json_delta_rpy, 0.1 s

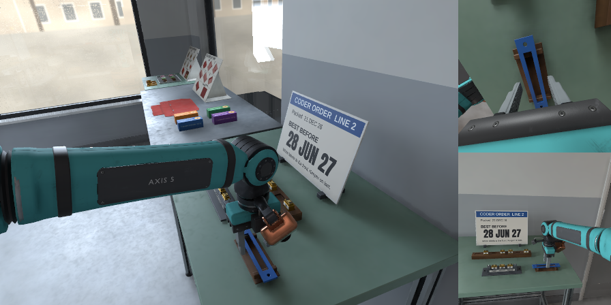R 437 148 42, 0 0 -100, 99 12 0, 52. Camera 316 -306 524, 15 88 -45, 98 -21 -7

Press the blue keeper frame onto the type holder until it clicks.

{"arm": {"position": {"x": 0.0, "y": 0.1, "z": -4.2}}}
